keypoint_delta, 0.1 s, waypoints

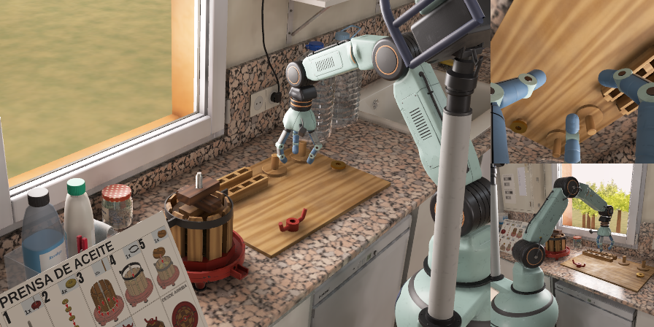R 184 905 1849, 0 100 -1, -87 0 49, 67, tips 0 -41 146, 36 21 146, -36 21 147. Base. Camera 1060, 2 45 89, 100 -4 0

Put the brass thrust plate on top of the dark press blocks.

R534516546491500479509500519t500500500i500500500m499500500 B500499500
